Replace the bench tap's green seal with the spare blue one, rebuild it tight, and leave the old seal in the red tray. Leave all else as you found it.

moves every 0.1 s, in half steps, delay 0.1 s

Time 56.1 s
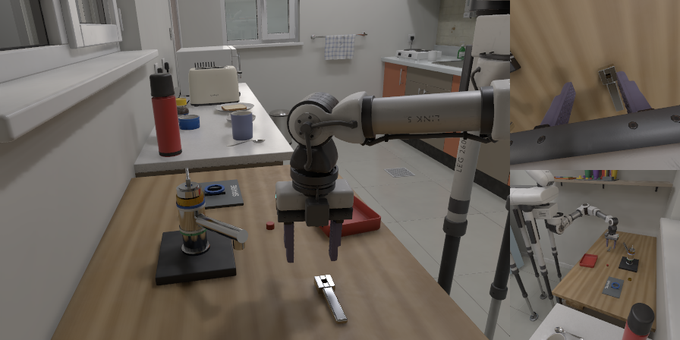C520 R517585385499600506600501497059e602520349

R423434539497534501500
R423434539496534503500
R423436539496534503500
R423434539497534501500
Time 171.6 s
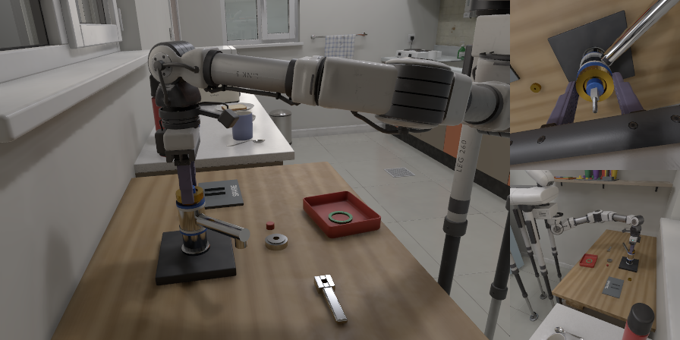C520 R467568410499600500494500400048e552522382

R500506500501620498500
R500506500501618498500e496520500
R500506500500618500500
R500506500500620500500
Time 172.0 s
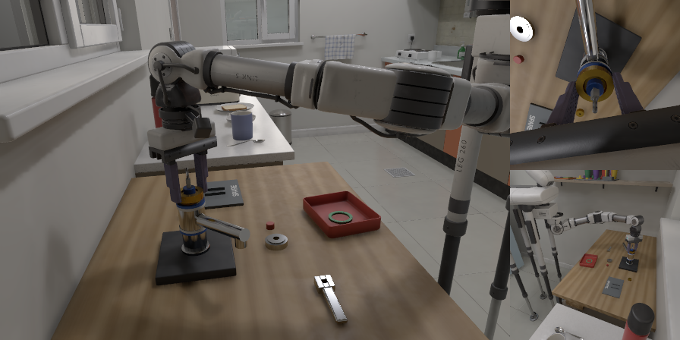C520 R467568410499600500416499445048e552525381

R500506500500620500500
R500506500500620500500
R500506500500620500500
R500506500500620500500
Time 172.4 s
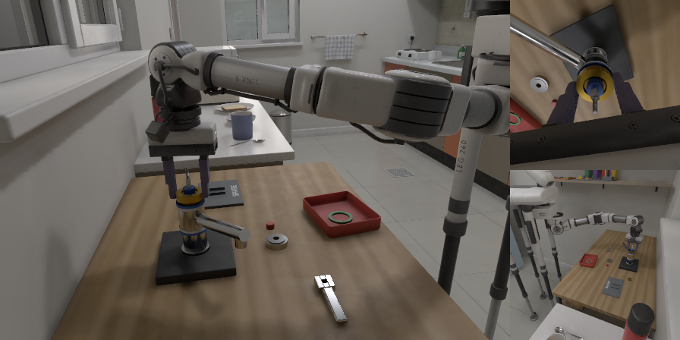C520 R467568410499600500401499515048e552526381

R500506500500618500500
R500506500500618500500
R500506500500620500500
R500506500500620500500
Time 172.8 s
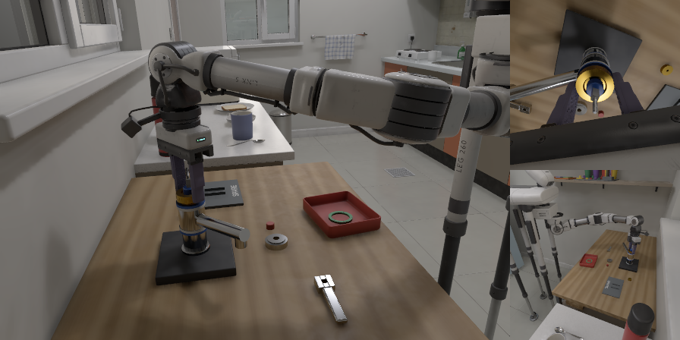C520 R467568410499600500444499583048e552527381

R500506500500612500500
R500506500500574500500
hold
hold
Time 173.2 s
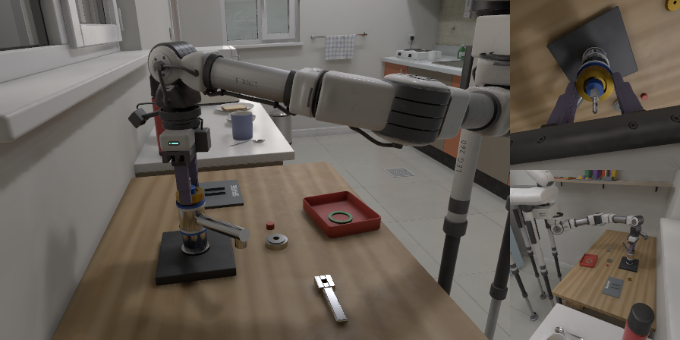C520 R467568410499600500512500599048e551527381

hold
R500506500500502500510
hold
hold
hold
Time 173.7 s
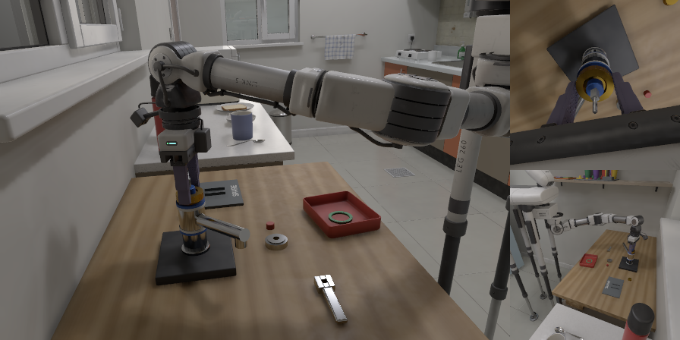C520 R467568410499600500515500599048e551527381

hold
hold
R500500500500474500500
R500500500500430500500
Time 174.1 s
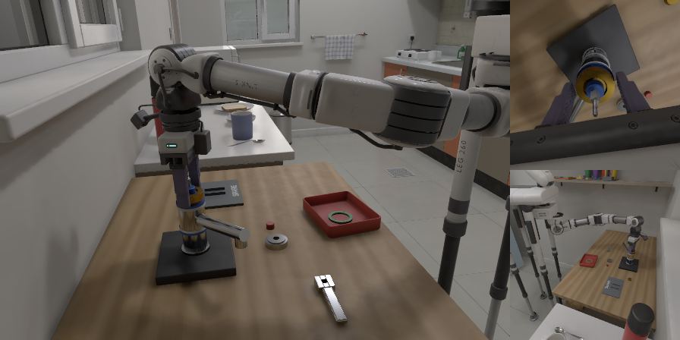C520 R467569410499600500515500599058e551528381

R500500500500396500500
R500498500500384500500
R500498500500384500500
R500500500500382500500
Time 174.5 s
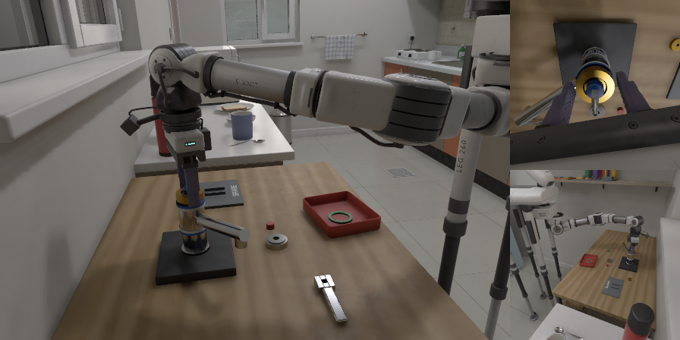C520 R467569410499600500455500589058e552527381

R500500500500382500500
R500500500500382500500
R500498500500382500500
R500500500500382500500e500502500
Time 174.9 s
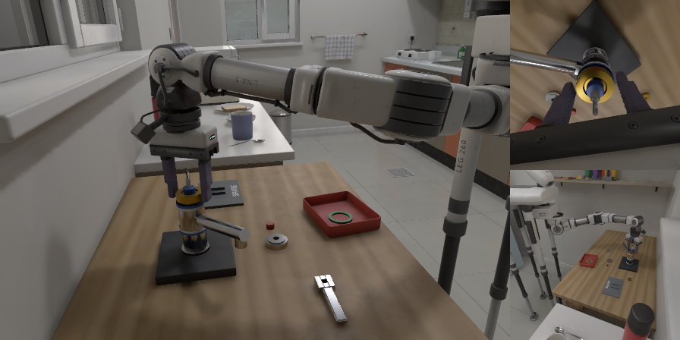C520 R467568410499600500404499527058e552526381

R500500500500382500500
R500500500500382500500
R500498500500382500500
R500500500500384500500
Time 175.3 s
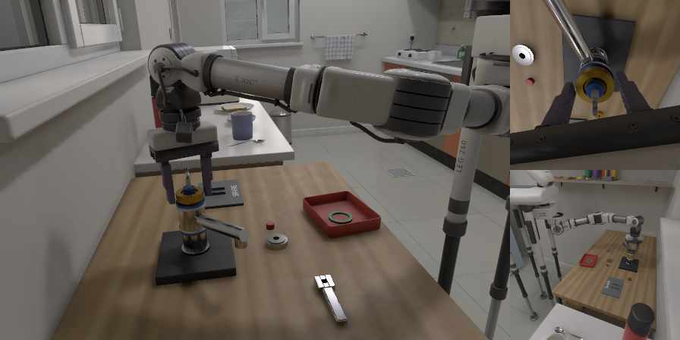C520 R467568410500600500415499447058e552525381

R500500500500384500500
R500500500500382500500
R500500500500382500500
R500500500500382500500
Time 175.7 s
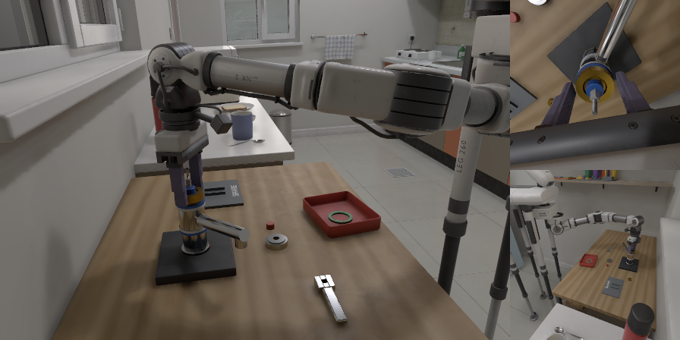C520 R467568410500600500481500402058e552524382

R500498500500382500500
R500498500500382500500
R500500500500382500500
R500500500500382500500
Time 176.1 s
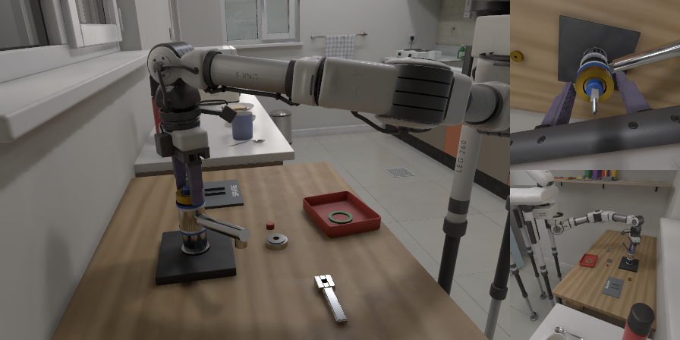C520 R467568410500600500560500420058e552522382

R500498500500382500500
R500498500500382500500
R500500500500384500500
R500500500500384500500
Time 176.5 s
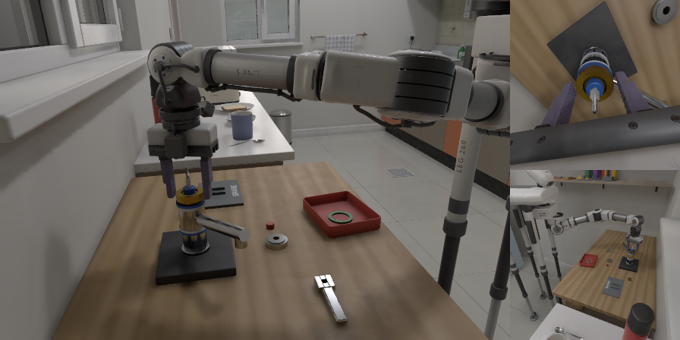C520 R467568410499600500600501491058e553520382

R500500500500382500500
R500498500500382500500
R500500500501406498500
R499500502501452498500
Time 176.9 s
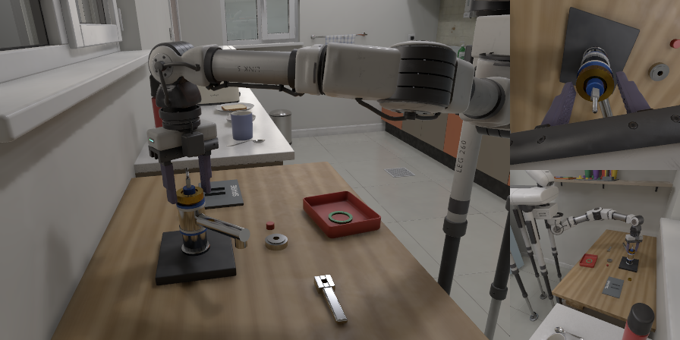C520 R467568410499600500574501567058e554517383

R500500500500486500500
hold
hold
hold
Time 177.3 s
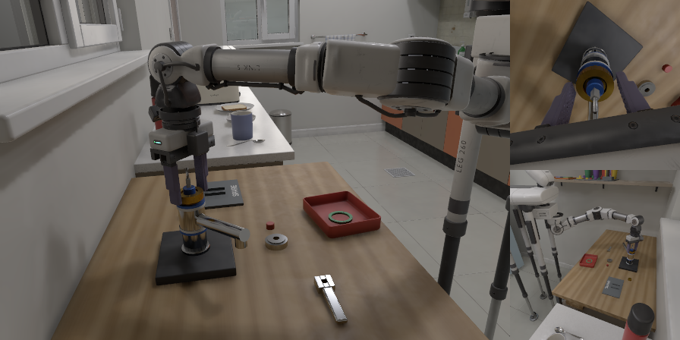C520 R467568410499600500558500582058e554516383

R500500500500500500478
hold
hold
hold
hold
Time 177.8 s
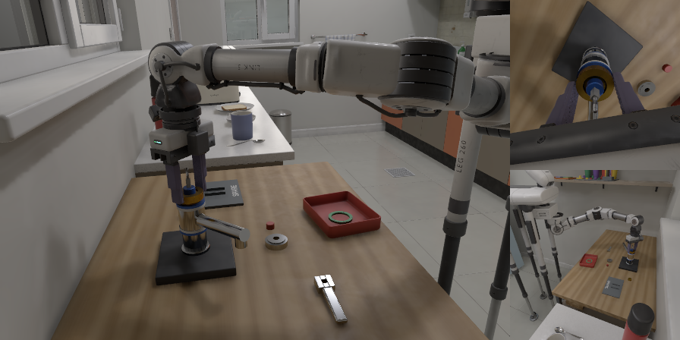C520 R467568410499600500558500582048e554516383

hold
R500500500500526500500
R500502500500570500500
R500502500500604500500
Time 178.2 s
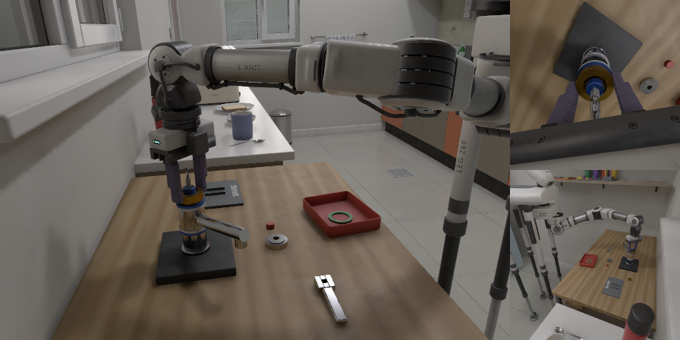C520 R467568410499600500567500574048e554516383

R500502500500616500500
R500502500500618500500
R500502500500618500500
R500502500500618500500
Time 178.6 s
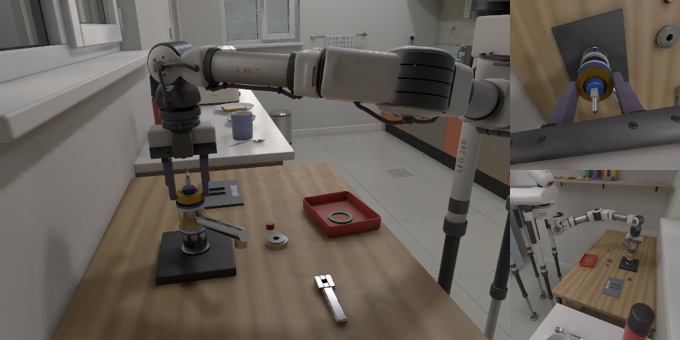C520 R467568410500600500600500502048e553519382

R500502500500618500500
R500502500500618500500
R500502500500618500500
R500502500500618500500
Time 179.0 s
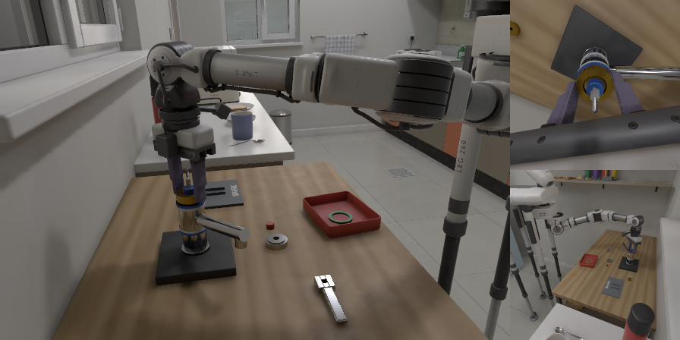C520 R467568410500600500569500428048e552521382

R500502500502618501500
R500502500502618501500
R500502500502618501500
R500502500502616501500
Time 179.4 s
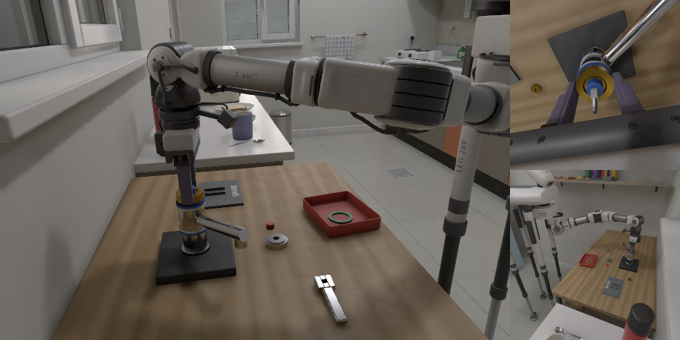C520 R467568410500600500493500400048e552522382

R500502500502616501500
R500502500502618501500
R500502500500618500500
R500502500500618500500e499514497
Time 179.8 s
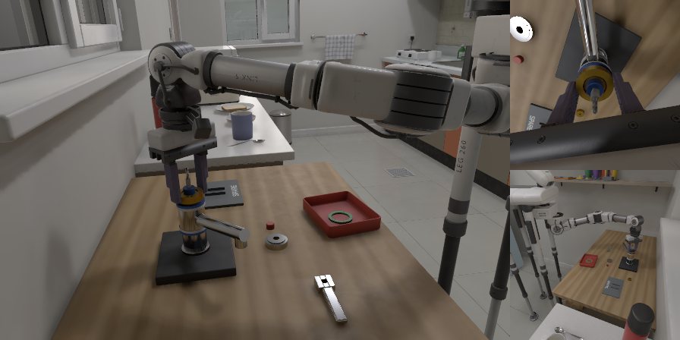C520 R467568410499600500422499438048e552524382

R500502500500618500500
R500502500500618500500
R500502500501618498500
R500502500501618498500
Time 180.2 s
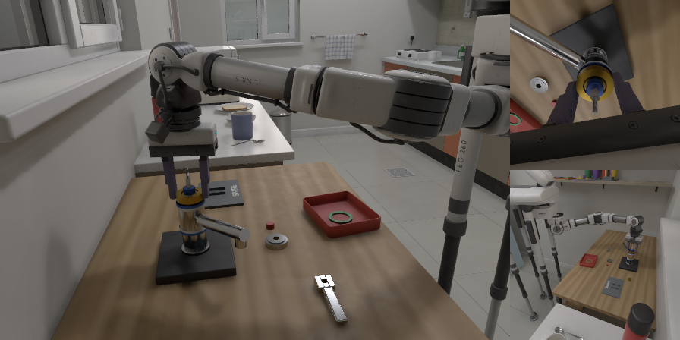C520 R467568410499600500401499515048e552526381

R500502500500618500500
R500502500500618500500
R500502500500618500500
R500502500500618500500
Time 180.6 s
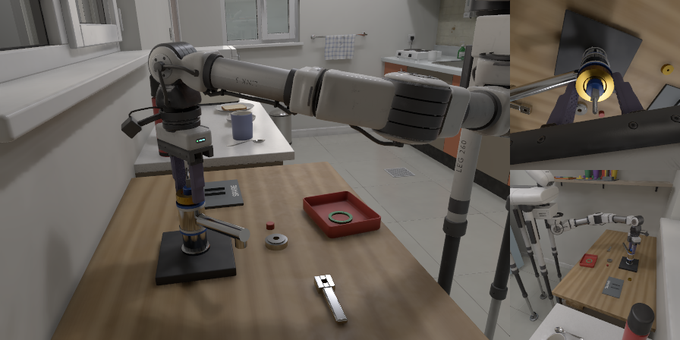C520 R467568410499600500445499583048e552527381

R500502500500618500500
R500502500500594500500
R500502500500550500500
hold
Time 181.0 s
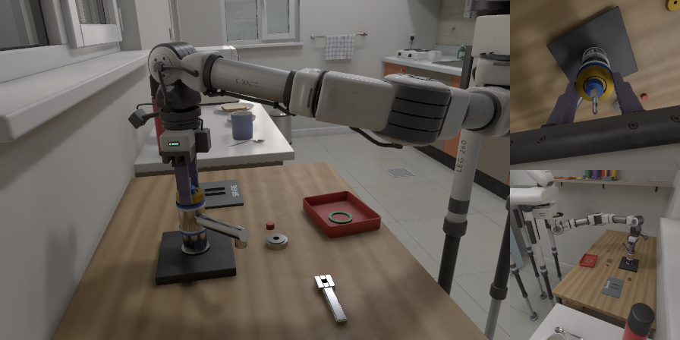C520 R467568410499600500513500599048e551527381

hold
hold
R500502500500500500510
hold
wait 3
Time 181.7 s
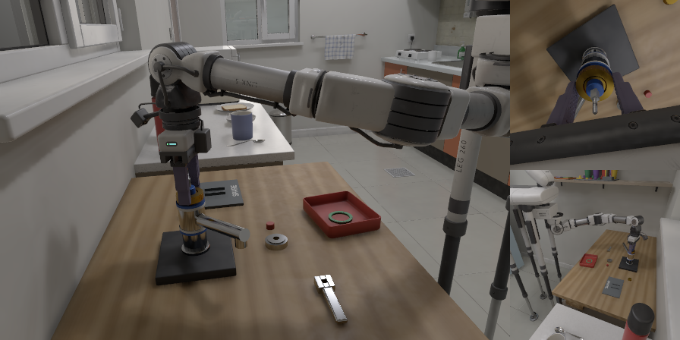C520 R467568410499600500516500599058e551528381

R500498500
R500498500500474500500
R500498500500430500500
R500500500500396500500
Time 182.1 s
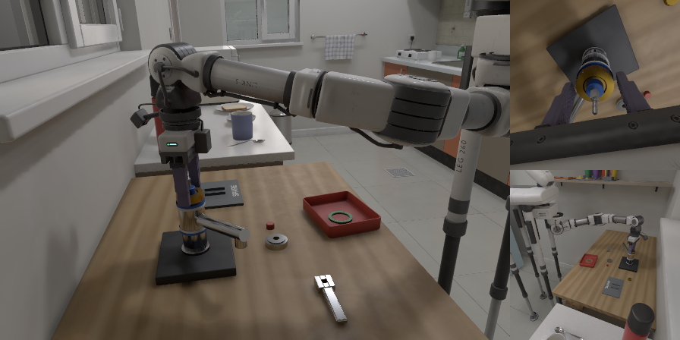C520 R467568410499600500510500599058e552527381

R500500500500384500500
R500500500500382500500
R500500500500382500500e497504501
R500500500500382500500
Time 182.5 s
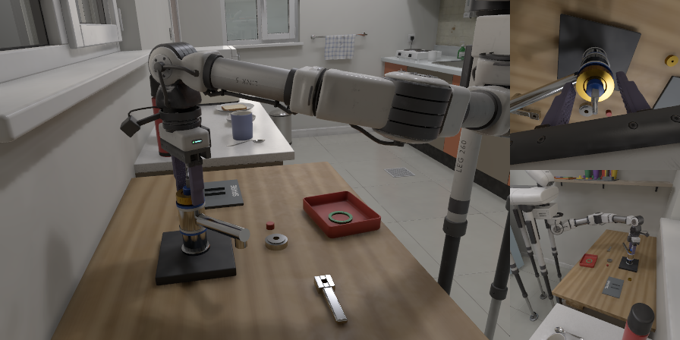C520 R467568410499600500438500578058e552526381

R500502500500382500500
R500500500500382500500
R500500500500382500500
R500500500500382500500
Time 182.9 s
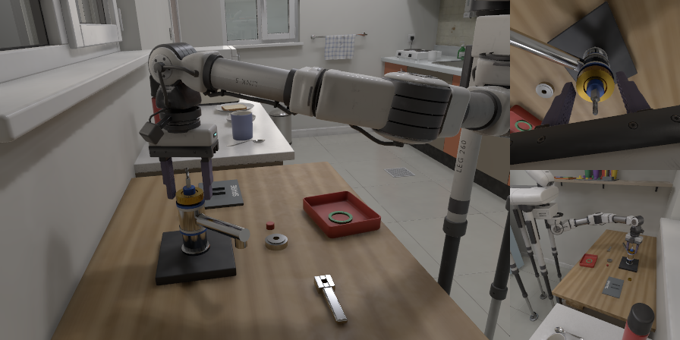C520 R467568410499600500400499507058e552527381

R500500500500382500500
R500498500500384500500
R500500500500384500500
R500500500500382500500
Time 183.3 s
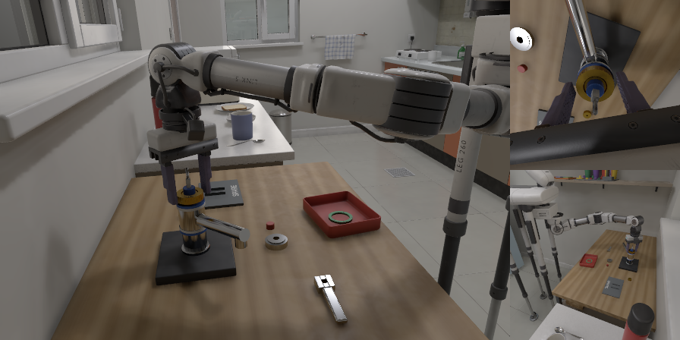C520 R467568410500600500428500431058e552525382

R500500500500382500500
R500500500500382500500
R500500500500382500500
R500500500500382500500
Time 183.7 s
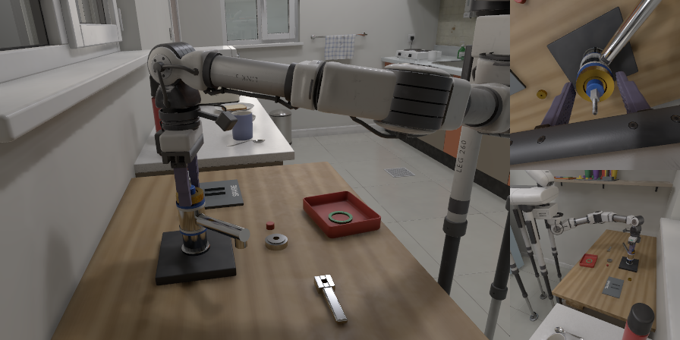C520 R467568410500600500502500400058e552524382

R500500500500382500500
R500500500500382500500
R500500500500382500500
R500500500500382500500
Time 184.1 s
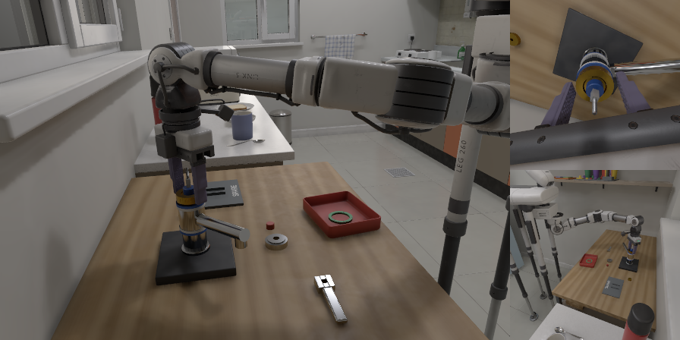C520 R467568410500600500582501442058e553521382

R500500500500382500500
R500500500500384500500
R500500500500384500500
R500500500501382498500
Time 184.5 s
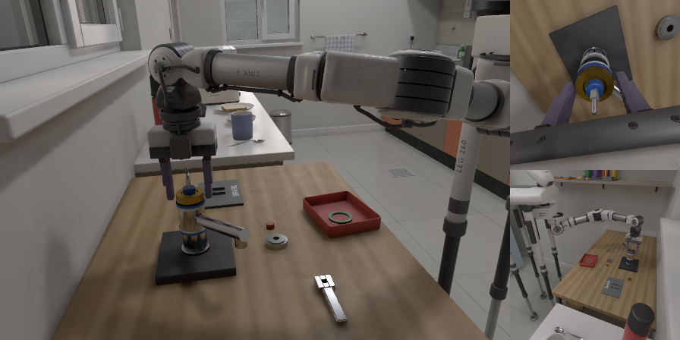C520 R467568410499600500599501511058e553520382

R500500500501382498500
R500498500500406500500
R500500500500452500500
R500500500500486500500
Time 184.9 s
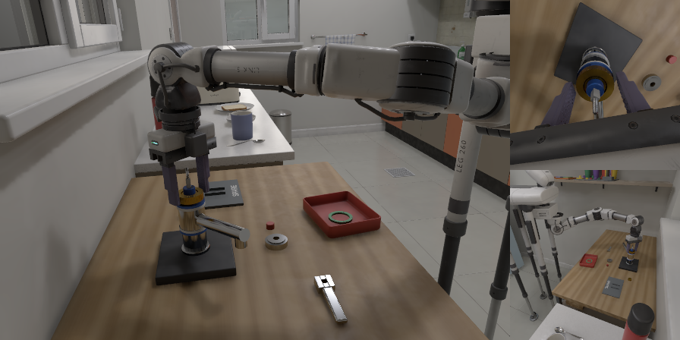C520 R467568410499600500563500578058e553517383

hold
hold
R500500500500500500478
hold
hold
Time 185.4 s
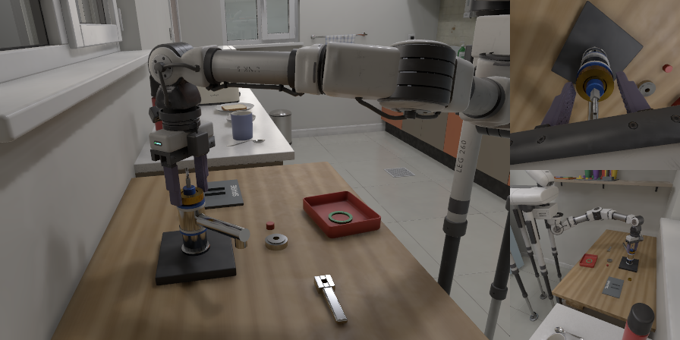C520 R467568410499600500558500582058e553517383

hold
hold
hold
R500500500500526500500
R500500500500570500500
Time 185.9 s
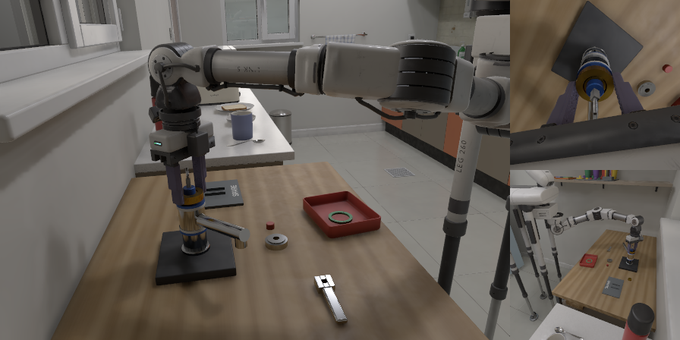C520 R467568410499600500558500582048e553517383

R500500500500604500500
R500500500500616500500
R500500500500618500500
R500500500500618500500
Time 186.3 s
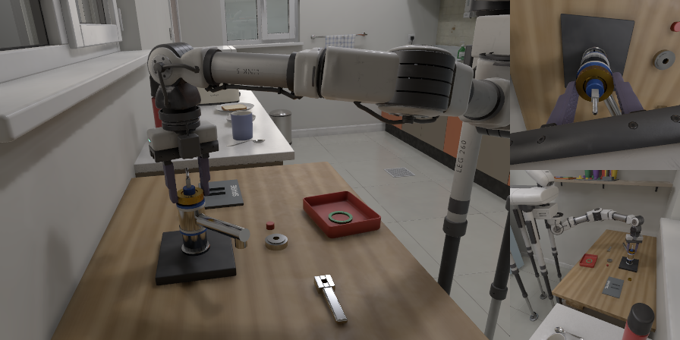C520 R467568410500600500597500523048e553519382

R500500500500618500500
R500500500502618501500
R500500500502618501500
R500500500500618500500
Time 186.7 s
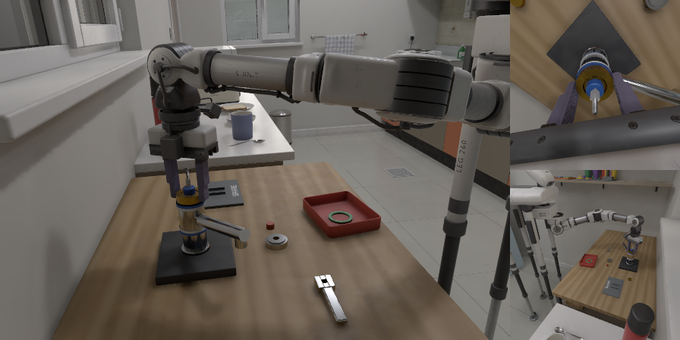C520 R467568410500600500588500452048e553521382

R500500500502618501500
R500500500502618501500
R500500500502618501500
R500500500502618501500
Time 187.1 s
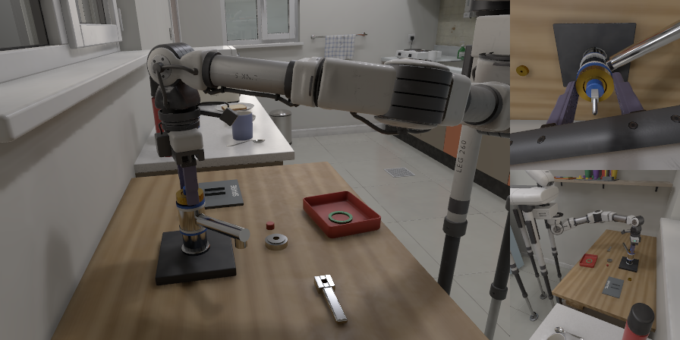C520 R467568410500600500524500403048e552522382

R500500500502618501500
R500500500502618501500
R500500500502618501500
R500500500502618501500
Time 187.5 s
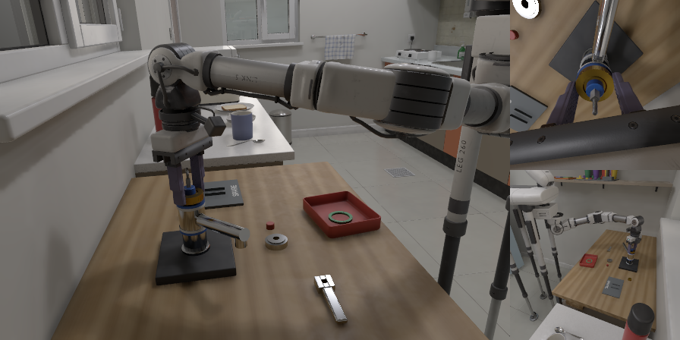C520 R467568410500600500444499417048e552524382

R500500500503618499500
R500500500501616498500
R500500500500618500500
R500500500500618500500
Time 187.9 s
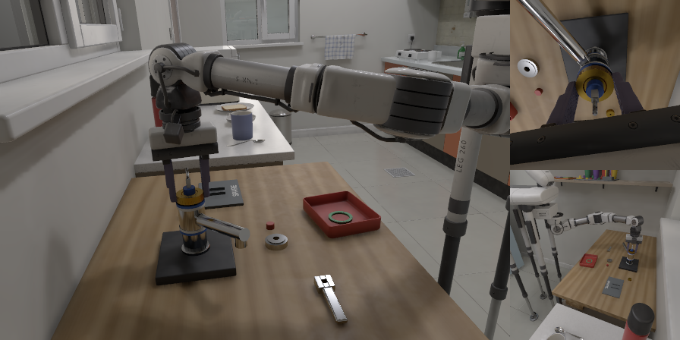C520 R467568410499600500401499485048e552525381

R500500500500618500500e498514499
R500500500500618500500
R500500500500618500500
R500500500500618500500
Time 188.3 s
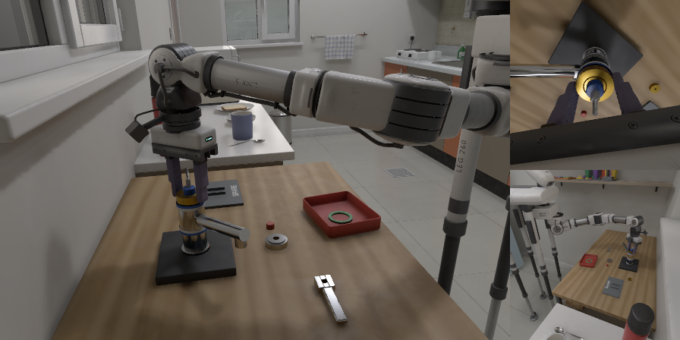C520 R467569410499600500422499563048e552527381

R500500500500618500500
R500500500500618500500
R500500500500594500500
R500500500500550500500
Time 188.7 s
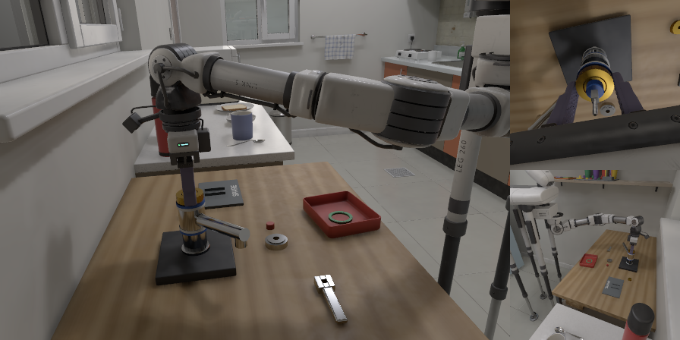C520 R467569410500600500503500600048e551528381

hold
hold
hold
R500500500500500500510
hold
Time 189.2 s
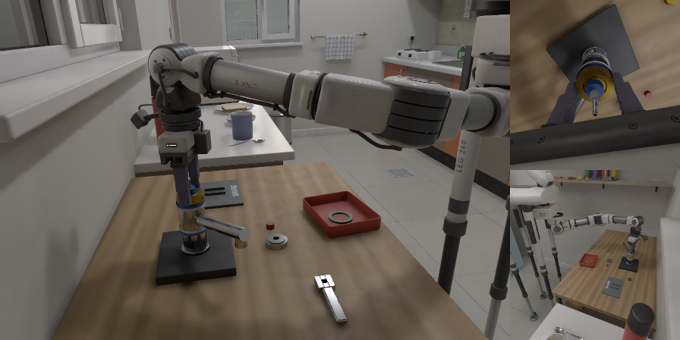C520 R467569410500600500516500599048e551528381

hold
hold
R500500500500474500500
R500500500500430500500
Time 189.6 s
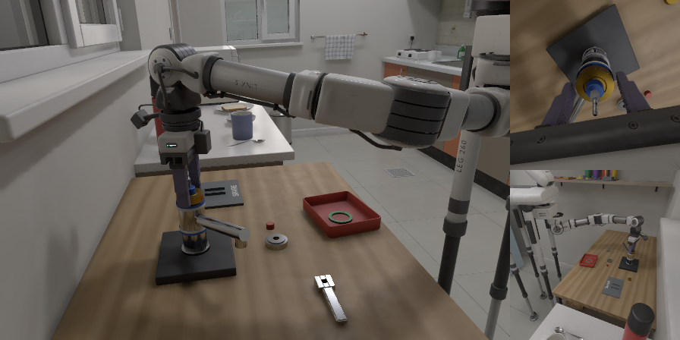C520 R467569410500600500515500599058e551528381

R500500500500396500500
R500500500500384500500
R500500500500382500500
R500500500500382500500
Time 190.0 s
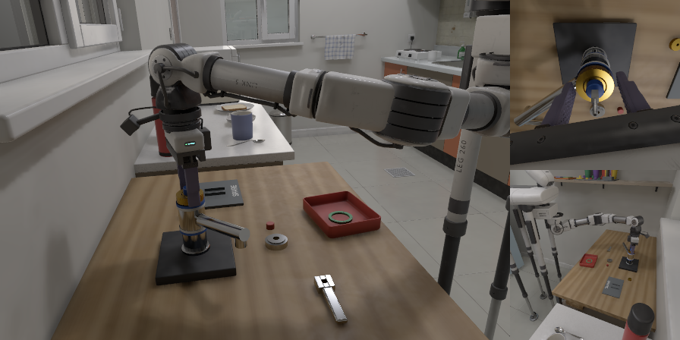C520 R467569410499600500455500589058e552527381

R500500500500382500500
R500500500500382500500
R500500500500382500500
R500500500500384500500
